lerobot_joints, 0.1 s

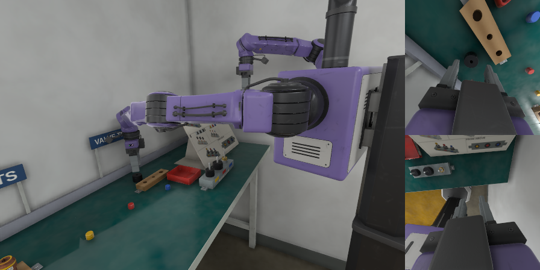R joints 138 43 66 100 -16 -117 67, 460 -180 347, 0 0 -100, 39 -92 0, 31. L joints 91 31 72 43 -48 -94 -80, 661 331 72, -1 -1 -100, -87 50 0, 60. Torso joints 712. Base. Camera -122 651 419, 71 -65 -27, -68 -73 -5
{"right_j1.pos": 138.0, "right_j2.pos": 43.1, "right_j3.pos": 65.8, "right_j4.pos": 100.3, "right_j5.pos": -16.5, "right_j6.pos": -116.5, "right_j7.pos": 67.5, "right_grip.pos": 33, "left_j1.pos": 90.6, "left_j2.pos": 30.5, "left_j3.pos": 72.3, "left_j4.pos": 43.5, "left_j5.pos": -48.1, "left_j6.pos": -94.2, "left_j7.pos": -80.2, "left_grip.pos": 64, "t1.pos": 711.7, "forward.pos": 0.0, "left.pos": 0.0, "turn_left.pos": 0.0}

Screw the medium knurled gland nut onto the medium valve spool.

{"right_j1.pos": 138.0, "right_j2.pos": 43.1, "right_j3.pos": 65.8, "right_j4.pos": 100.4, "right_j5.pos": -16.4, "right_j6.pos": -116.6, "right_j7.pos": 67.5, "right_grip.pos": 33, "left_j1.pos": 89.2, "left_j2.pos": 29.1, "left_j3.pos": 72.1, "left_j4.pos": 40.7, "left_j5.pos": -48.6, "left_j6.pos": -92.8, "left_j7.pos": -81.7, "left_grip.pos": 64, "t1.pos": 711.7, "forward.pos": 0.0, "left.pos": 0.0, "turn_left.pos": 0.0}
